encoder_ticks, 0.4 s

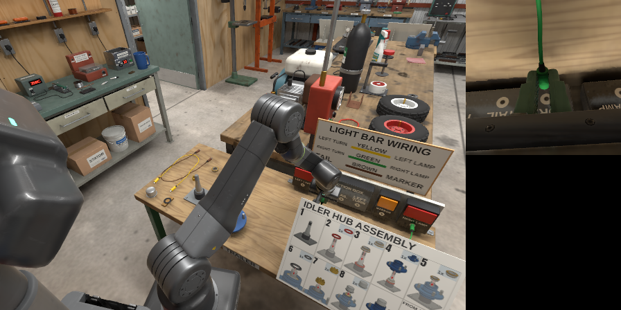R joints 36 58 74 13 28 -25, 555 -411 55, 35 -13 -93, 36 93 1, 12. Torso joints 480. Base. Camera -212 -215 852, 77 19 -61, 21 -98 -4
2458,2704,2894,2194,2361,1758,12,480,0,0,2048

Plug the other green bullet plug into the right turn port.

2451,2726,2845,2178,2387,1781,0,480,0,0,2048
